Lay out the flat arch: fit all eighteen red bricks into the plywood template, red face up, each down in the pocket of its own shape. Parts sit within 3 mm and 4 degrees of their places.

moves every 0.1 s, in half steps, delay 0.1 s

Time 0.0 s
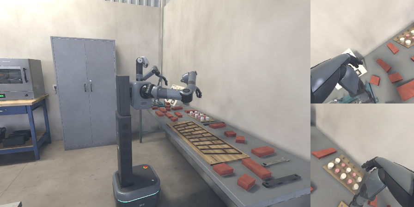C513 R593573640501600500592499539096t517487622i529606624m506607625r482607621e557556546 L518557752499600500408499461096t517513622i529394623m506393625r482393621e425565744

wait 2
Lr501511502
Lr504542495
Lr505564468
Lr504553450
Lr501526455
hold
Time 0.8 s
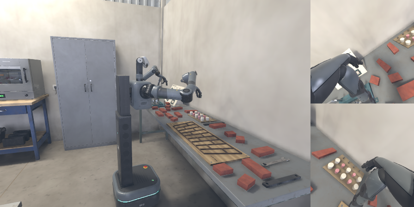C513 R593573640501600500592499539096t517487622i529606624m506607625r482607621e557556546 L518557752500600500408499461096t517513622i529394623m506393625r487456594e425565744

Lr500501493
Lr500500495
R502500487500506500500 L511508507500496500500t500495501i500504501m500505500
R507500466500514500500 L527518518500492500500r500499497
R513500440500524500500 L546532531500486500500t500494502i500504501m500505500
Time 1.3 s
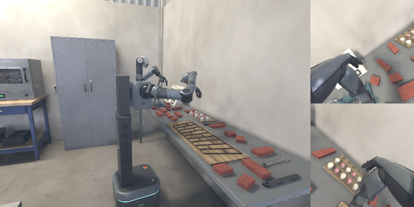C513 R593573639501600500593499537096t517487622i529606624m506607625r482607621e557556546 L519558752499600499408499460096t517512622i529395624m506394625r487460568e425564744

R518498418500534500500 L564544539500480500500t500497501i500502500m500501500
R523498401500542500500 L576552548501476497500t500489503i500506502m500505501r500500498
R524500390500546500500 L580556555501472497500t499500500i500503500m500503500r500500499e544478510
R524500386498548501500e457480443 L578554556501472497500t500494501i500504501m500504500e561502511
R526498385498550501500 L572550549501476497500t500484502i499509501m500508500r500500498
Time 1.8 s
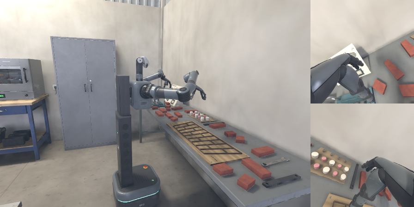C513 R598573616501600501600499505096t517487622i529606623m506607625r482607621e549551531 L536570764499600499418498443084t517502625i528402626m506401625r487460566e432556747

R525500388499548503500 L557540538501482497500t500501500i500499500m500501500r500500501
R524498386498548501500 L541528526501488497500t500493501i500503500m500505500r500500499
R521498395498544501500 L523516513501492497500t500511497i501494498m500495499r500500502
R518498411500538500500 L510506505m500496500
R513500434500528500500
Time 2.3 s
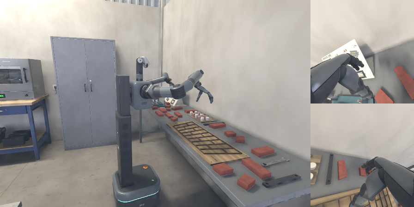C513 R605573585500600500592500461096t517487622i529606623m506607625r482607621e537544519 L550580773499600499427499432074t517496626i528406626m506406625r487460565e446561748

R509500452498520501500 L500500500t500504499
R506498475498512501500
R503500490
hold
hold
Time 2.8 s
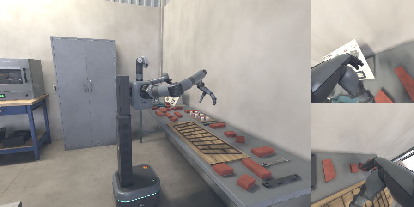C513 R607573574500600500584500446096t517487622i529606623m506607625r482607621e533541517 L550580773500600500427500431087t517505623i528401624m506401625r487460567e446561748

hold
B496500500
B485500500
B471500500
B458500500
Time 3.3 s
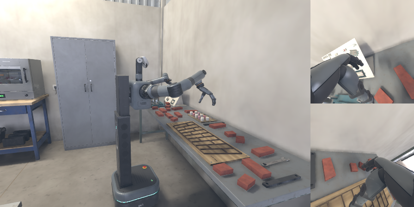C513 R605574573499600500584501446096t517487622i529606623m506607625r482607621e531541516 L547581772499600500427499431087t517505623i528401624m506401625r487460567e443561747

B449500500
B443500501
B440500501
B441500501
B447500500
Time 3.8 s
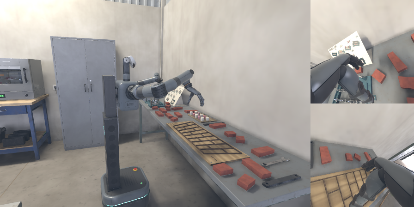C513 R576573562500600500584500446096t517487622i529606623m506607625r482607621e505541505 L519580760500600500427500431087t517505623i528401624m506401625r487460567e418561736

B457500500
B470500500
B483500500
hold
hold
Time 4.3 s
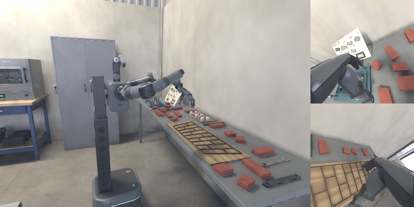C513 R560573555500600500584500446096t517487622i529606623m506607625r482607621e487541497 L502579753500600500428500431087t517505623i528401624m506401625r487460567e399561728

hold
hold
hold
hold
hold
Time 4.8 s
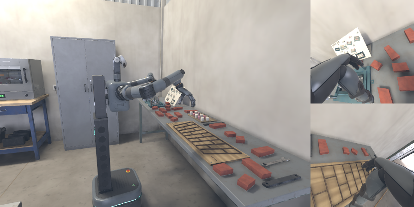C513 R560573555500600500584500446096t517487622i529606623m506607625r482607621e487541497 L503580754500600500428500431087t517505623i528401624m506401625r487460567e399561728

hold
L523510513500494500500
L550520527500486500500
L577534539500478500500
L595542548500472500500
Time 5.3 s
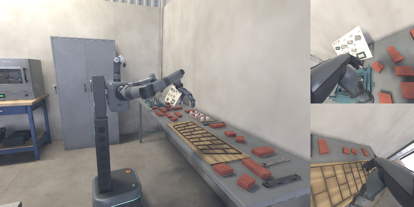C513 R560573555500600500584500446096t517487622i529606623m506607625r482607621e487541497 L510583758500600500432499426087t517505623i528401624m506401625r487460567e405563728

L599548549500472500500
L592552547501474497500
L577560539503476497500
L562568532504480499500
L541574522502488499500
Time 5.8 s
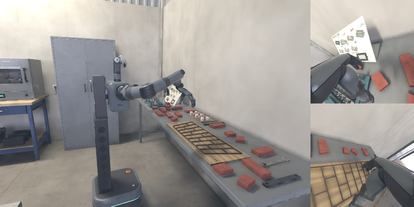C513 R561573555500600500584500446096t517487622i529606623m506607625r482607621e487541497 L533597769499600499452499412087t517505623i528401624m506401625r487460567e435566719

L526574514501494497500
L511574509503496497500
L503570503
L500564500
L500554500500500500500
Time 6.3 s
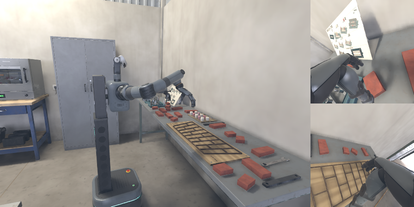C513 R561573555500600500584500446096t517487622i529606623m506607625r482607621e487541497 L538617772500600500456500410087t517505623i528401624m506401625r487460567e444571711

L500532500
L500512500
hold
hold
L499518498t500498500i500502500m500502499
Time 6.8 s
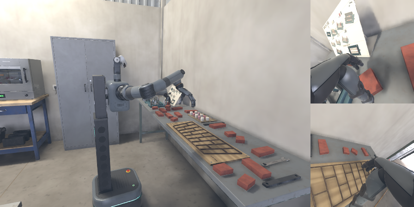C513 R561573555500600500584500446096t517487622i529606623m506607625r482607621e487541497 L538623772500600500456500410087t517505623i528401624m506401625r487460567e445574710

L497538499t500495501i500503501m500501500
L497542499t500498500i500503500m500501500
L500532500501500497500t500493500i499508500m500506500
L501516497t500490500i499511500m500512500
L499506498500500500500i500505500m500511500
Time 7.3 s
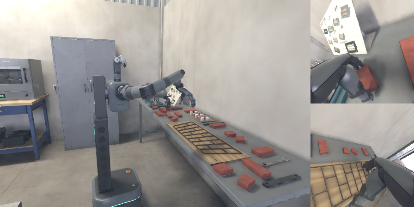C513 R561573555500600500584500446096t517487622i529606623m506607625r482607621e487541497 L538631772501600500456501410076t517499624i528408625m506405625r487460567e445577708

Lt500499500i500499500m500505500
Lt500493500i500504500m500502499r500500499
L498496501t501485500i499508500m500506499r500500497e496494508
L498472501t501477499i499512500m500509499
L500444500m500510499r500500497
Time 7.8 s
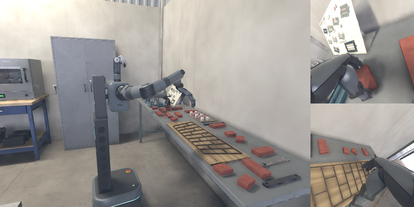C513 R561573555500600500584500446096t517487622i529606623m506607625r482607621e487541497 L537631772500600500456500410070t517496624i528410624m506410624r487460565e445576709

L500420500t501477499i499513500m500511499r500500497
L499410498t502478499r500500497
L499406498r500500497
L499410492
L499416471m500511499r500500497
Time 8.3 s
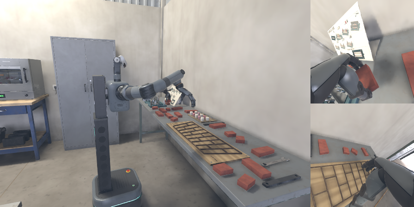C513 R561573555500600500584500446096t517487622i529606623m506607625r482607621e487541497 L538609771500600500456500410069t516496624i527411625m506410624r487460561e443570713

L497428442e479484518
L496448415500498500500
L497470393500496500500r500499498
L498488382499496503500
L498496378
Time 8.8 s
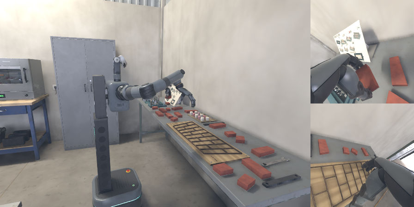C513 R560573555500600500584500446096t517487622i529606623m506607625r482607621e487541497 L537595751501600501458501409069t516496624i527411625m506410624r487459557e438568716

L500500375498498501500r500498499
L498504376498496501500e512520485
L497510385e518516483
L499520392499498503500e518520479
L499538411
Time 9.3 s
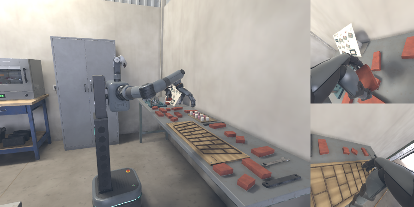C513 R561573555500600500584500446096t517487622i529606623m506607625r482607621e487541497 L537596719501600501460501408069t516496624i527411625m506410624r486457556e440574713

L500554432498498501500
L500560458
L500556481
L498534494
hold
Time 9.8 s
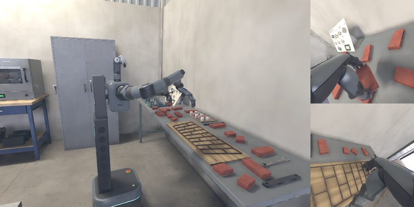C513 R561573555500600500584500446096t517487622i529606623m506607625r482607621e487541497 L537610706500600500461500408069t516496624i527411625m506410624r486457556e441582709

hold
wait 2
B500500499
B500500492
B500500478
R499500496 L501498497 B500500460
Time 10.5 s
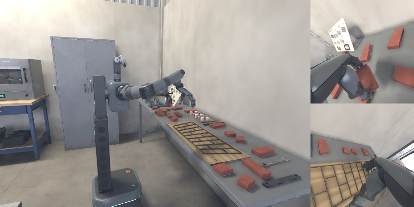C513 R560573554500600500584500446096t517487622i529606623m506607625r482607621e486541497 L537611706500600500460500408069t516496624i527411625m506410624r486457556e442583708

B500500446
R499500492 L501496491 B500500436
L500496494 B500500431
B500500429
B500500431
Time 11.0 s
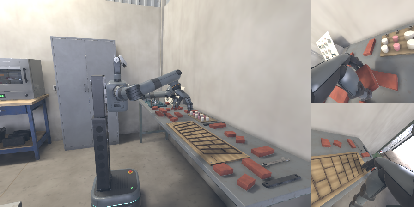C513 R549573523500600500572500430096t517487622i529606623m506607625r482607621e464541482 L557611676500600500443500418069t516496624i527411625m506410624r486457556e463583698

Lt503477499 B500500436
B500500444
B500500456
L499498503 B500500471
R499498504 L499498504 B500500487
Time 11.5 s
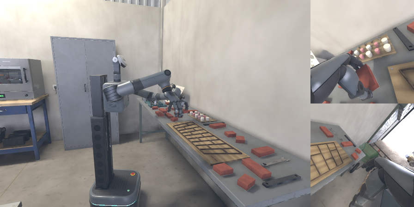C513 R528573492500600500554500416096t517487622i529606623m506607625r482607621e437541471 L570610639500600500426500433069t517496624i527411625m506411624r486457556e485583681

R503498508 L499498509 B505500492
B517500482
R504502499 L504502499 B530499465
B542498448
R505508490 L507504489 B551497438
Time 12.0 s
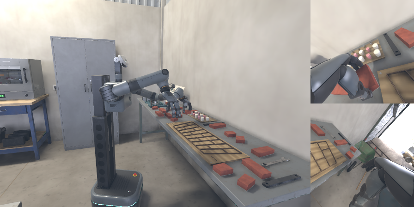C513 R526572484500600500548500412096t517487622i529606623m506607625r482607621e434541468 L579610627501600499421500438069t517496624i527411625m506411624r486457556e497583675

L504500492 B556496434
B558496433
B556497436
B551497442
B542498451
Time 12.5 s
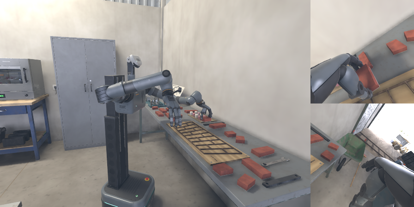C513 R524573450500600500525500403096t517487622i529606623m506607625r482607621e431541459 L611611576500600500409500460069t517496624i527411625m506411624r486457556e543583644

B531499465
Lt501477498 B518499481
R494494508 L494492508499500498500
R497492510 L495492510
L496494508
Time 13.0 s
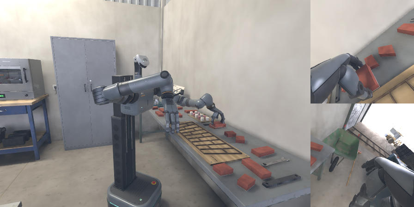C513 R521574435500600501513501401096t517487622i529606623m506607625r482607621e429541455 L621611550500600500404500471068t517496624i527411625m506411624r486457556e561583625

R500500500
hold
hold
hold
hold
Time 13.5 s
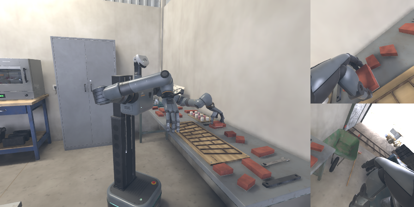C513 R521573435500600500514500401096t517487622i529606623m506607625r482607621e429541455 L621611551500600500405500470068t517496624i527411625m506411624r486457556e561583626

hold
hold
L476500491
L450500483500498500500
L435506478500496500500
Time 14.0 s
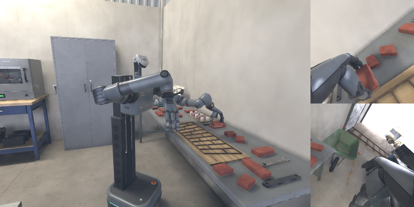C513 R521573436500600500514500401096t517487622i529606623m506607625r482607621e429541455 L619611551500600500405500470068t517496624i527411625m506411624r486457556e561583626

L435512476500496500500
L447524480501498502500
L469528489
L486520496
L496506499
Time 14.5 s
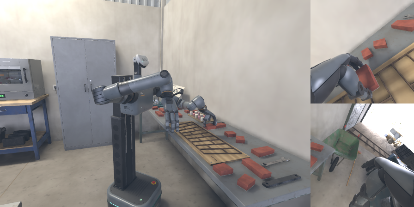C513 R521573435500600500514500401096t517487622i529606623m506607625r482607621e429541455 L605615545500600500405500468068t517496624i527411625m506411624r486457556e558589623

hold
hold
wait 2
L501498502
Lt500477499
L501496502
